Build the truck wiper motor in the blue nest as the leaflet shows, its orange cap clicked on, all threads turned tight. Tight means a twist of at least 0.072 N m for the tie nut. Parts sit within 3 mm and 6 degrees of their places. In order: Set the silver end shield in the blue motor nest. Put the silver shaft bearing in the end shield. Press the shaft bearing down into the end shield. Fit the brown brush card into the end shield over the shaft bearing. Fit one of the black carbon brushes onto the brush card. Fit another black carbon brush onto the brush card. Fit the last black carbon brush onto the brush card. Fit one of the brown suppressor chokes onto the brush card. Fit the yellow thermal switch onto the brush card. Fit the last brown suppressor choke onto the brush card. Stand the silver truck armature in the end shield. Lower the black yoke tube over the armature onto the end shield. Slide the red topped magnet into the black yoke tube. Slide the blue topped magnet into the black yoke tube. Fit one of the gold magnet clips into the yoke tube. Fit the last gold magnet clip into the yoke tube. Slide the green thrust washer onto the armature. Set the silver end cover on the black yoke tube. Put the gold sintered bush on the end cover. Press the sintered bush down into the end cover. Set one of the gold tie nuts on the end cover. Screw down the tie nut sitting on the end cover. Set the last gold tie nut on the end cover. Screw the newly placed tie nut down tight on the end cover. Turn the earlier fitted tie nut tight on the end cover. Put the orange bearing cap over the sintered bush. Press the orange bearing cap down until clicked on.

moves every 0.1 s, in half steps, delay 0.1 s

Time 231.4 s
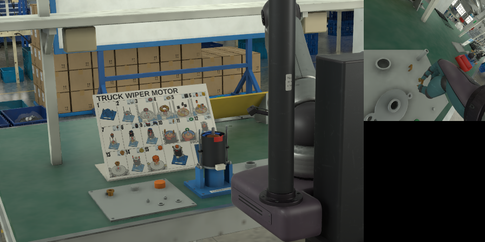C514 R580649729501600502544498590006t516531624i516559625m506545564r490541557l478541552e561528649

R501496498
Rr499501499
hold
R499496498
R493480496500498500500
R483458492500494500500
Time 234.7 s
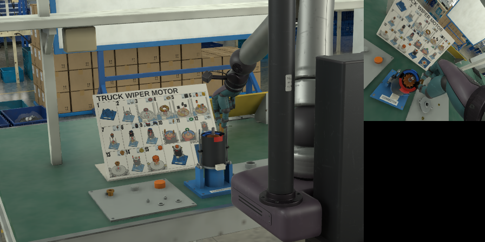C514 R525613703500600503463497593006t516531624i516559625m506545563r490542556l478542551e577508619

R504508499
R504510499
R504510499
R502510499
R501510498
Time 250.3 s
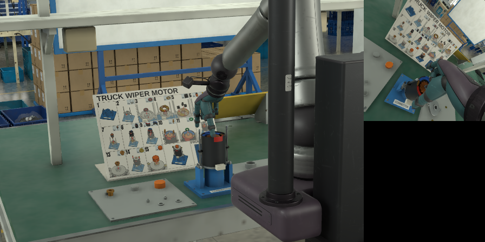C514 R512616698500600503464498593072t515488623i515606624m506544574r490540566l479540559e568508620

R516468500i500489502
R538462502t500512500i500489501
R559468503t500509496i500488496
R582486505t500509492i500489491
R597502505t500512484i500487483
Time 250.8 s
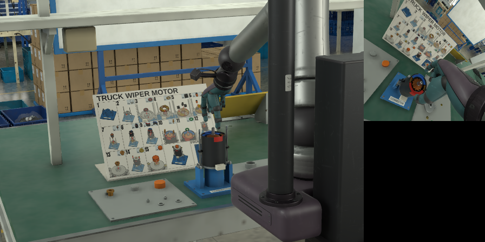C514 R519610698500600503464497593046t515505623i515588623m506544574r490540566l479540559e573506616

R605518505t501510486i501489486
R605526505t501511490i501490492
R602536504t500502498i500501501
R600542504498498501500t500506498i500497499m500500498r500500498l500500499
R597548505t500504499i500496499m501500500r500500501l500499501
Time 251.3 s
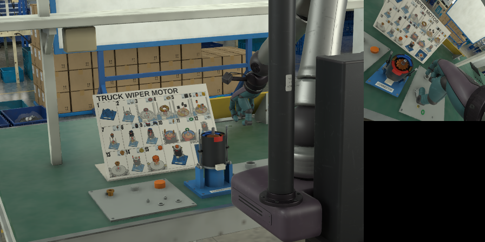C514 R542615700500600503463498593026t516519607i516575609m506544574r490540566l479540559e585507614

R595552506r500500501
R590556505t500498500i500499500m500500501r500500501l500500501
R588560503t500501500i500498499m500500499r500500499l500500499
R586566504t500498500i500499500m499500500r500500499l501500500
R582570503t500502499i500497499m500500499l500500499
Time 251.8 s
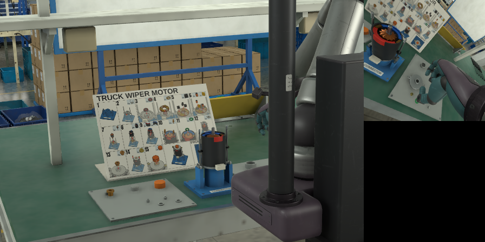C514 R562628702500600502463498593020t516522606i517570607m506544574r490540566l479539559e600514619

R575576503t500501500i500500501m500500501l500500501
R567580503i500501501r500500501
R554584502
R544584501500500500500
R529576500e498536554
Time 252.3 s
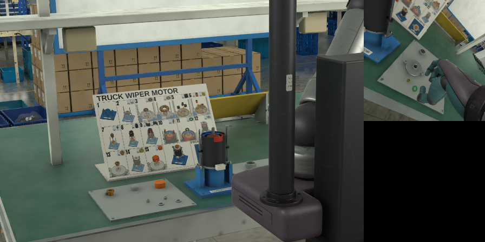C514 R578646703500600502463498593019t516523606i517570608m506544575r490540566l478539560e611524627

R516566500e483528552
R506550498e476520544
R501534498
R501518498
hold
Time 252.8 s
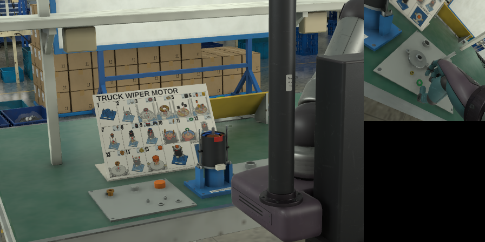C514 R581659703499600501463498593019t516523606i517570608m506544575r490540566l478539560e609531637

hold
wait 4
R497498497
hold
hold
hold
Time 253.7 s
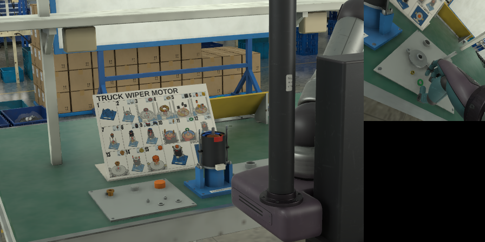C514 R581659703500600501463498593019t516523606i517570608m506544575r490540566l478539560e608531638

R501510498
R503520497
R501528498
R501526498
R499516498
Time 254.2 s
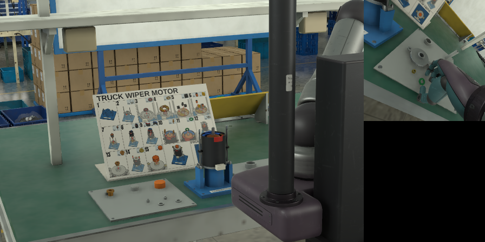C514 R581662703500600501463499593019t516523606i517570608m506544575r490540566l478539560e607533640

R499506498
hold
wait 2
R499500498
Rt501505500i500495500
hold
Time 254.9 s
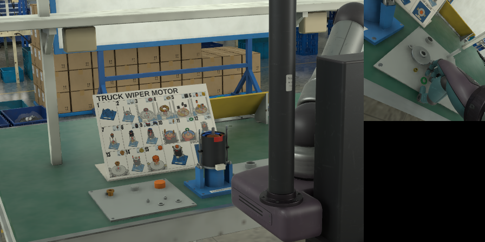C514 R581665703500600501463498593019t516523606i517570608m506544575r490540566l478539560e607534642

Ri501495500
Ri501495500
Rt500501500i500495500
Rt500502500i500495500
Rt500503500i500495500
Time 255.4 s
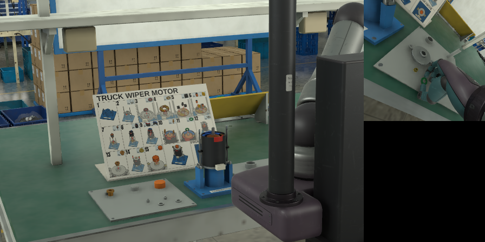C514 R581665703500600502463498593010t517528606i518562608m506544575r490540566l478539560e607534642

Rt500500499i500499500l500500499
R501502498t501503499i501497498m500500498r500500498l500500498
R501502498t501504498i501496497m500500497r500500497l501500497
Ri501495498m500500497r500500497
R499500498m500500497r500500497l501501497
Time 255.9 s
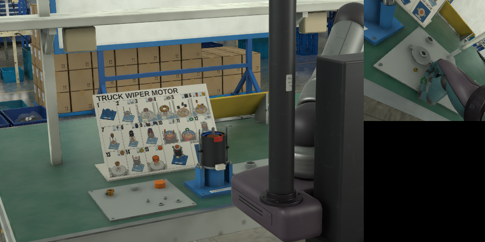C514 R581665703500600502463498593008t518530607i518562608m506544573r490540565l478539558e607534642

Rm500500497r500500497
Rt499503498m500500497r500500497l500500498
Rm500500497r500500497l500500498
hold
Rm500500497r500501498l500501498
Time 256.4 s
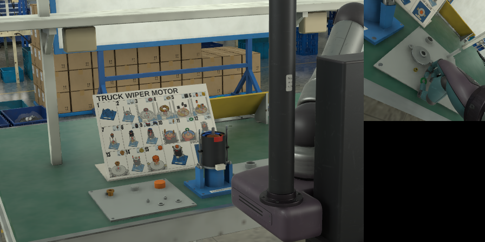C514 R581665703500600502463498593008t519530607i518562608m506544567r490540560l479540554e607534642

hold
R499496498
R499490498m500501499r500501499l500501499
R499482498
R499474498
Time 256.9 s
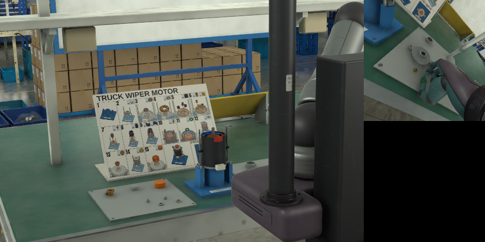C514 R581664703500600502463498593008t518530607i518562609m506544565r490541558l478541552e607534642

R499468498
R499466498
R501472498
hold
hold
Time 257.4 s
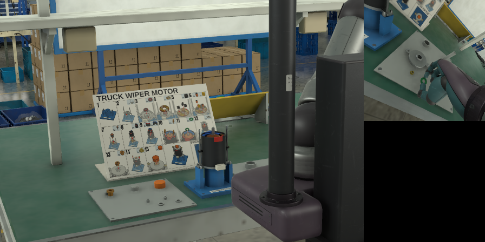C514 R581658703500600502463498593008t518530607i518562609m506545564r490541558l478541552e609530637

hold
hold
R491476498
R479452497
R456426497
R434414495
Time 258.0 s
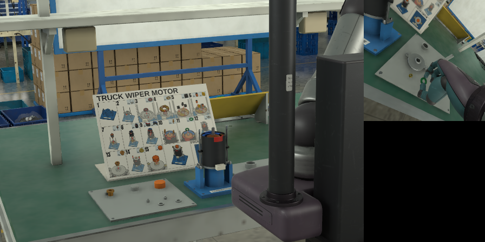C514 R579652703500600502463498593008t518530607i518562609m506545564r490541558l478541552e609528634

R414408496
R405410494
R399412494
R399416494
R397418495
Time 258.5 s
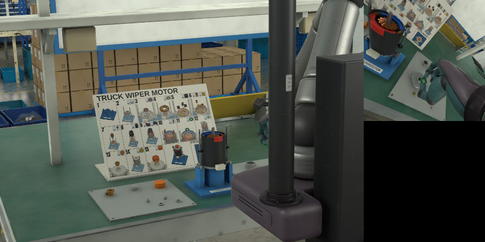C514 R559633702500600502463498593008t518530607i518562609m506545564r490541558l478541552e596515625

R395422495t498502499i501494497r499501500
R391424496
R391428496
R393436496
R399448494501500502500e456490491
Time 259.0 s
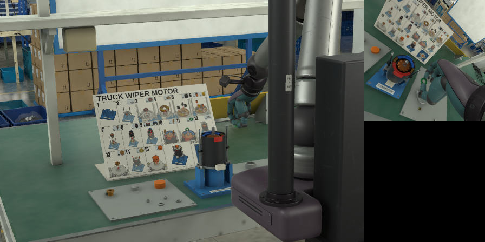C514 R535616701500600502463499593008t517530607i518562609m506545564r489542558l478541552e582508617

R414468496e463496502
R433488497e468500511
R460510496
R482522496
R497520497
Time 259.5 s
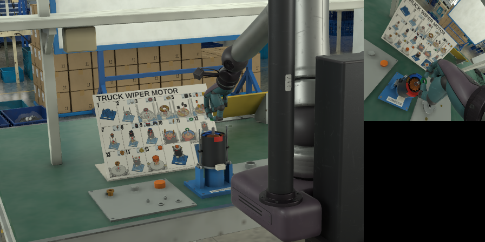C514 R519612701499600502463498593008t517530607i518562609m506545564r489542558l478541552e573507617

hold
R502502499
hold
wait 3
R504498499
hold
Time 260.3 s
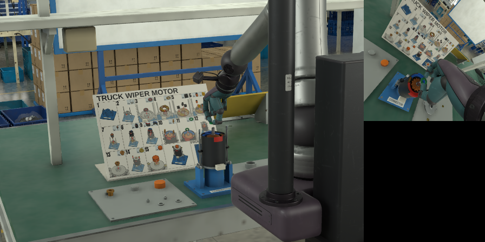C514 R519614701499600502463498593008t517530607i518562609m506545564r489542558l478541552e572507619

hold
hold
R501508498
R501516498
R501520498
R502518499
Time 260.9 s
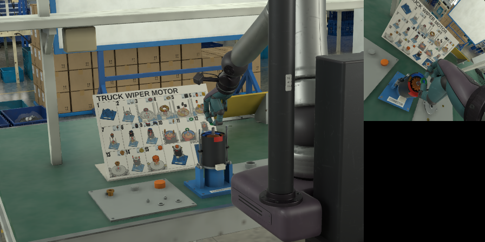C514 R519615701499600502463498593008t517530607i518562609m506545564r489542558l478541552e571507619

R502518499
R502518499
R501520498
R503518497
R503512497
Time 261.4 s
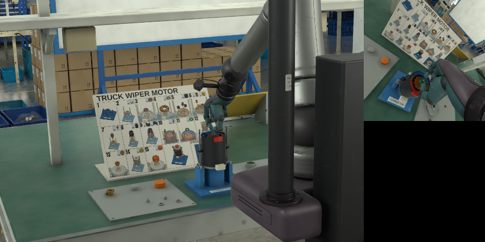C514 R519620701499600502463498593008t517530607i518562609m506545564r489542558l478541552e568508621

hold
hold
hold
Rt500501499i500497499
Rt500499500i500499500
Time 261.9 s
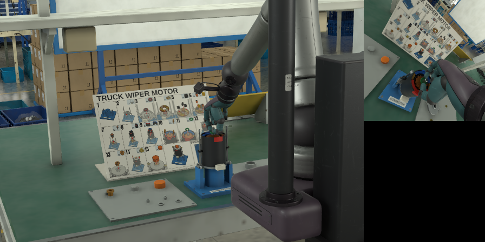C514 R519621700499600502463498593008t517530607i518562609m506545564r489542558l478541552e567508622

Rt500498500i500502500
Rt500495501i500505500
Rt499494500i499509499m500499502r500500502l500500502
Rt500496499i499506499m500499505r500500503l501498503
Rt500499499m500499507r500500504l500499503
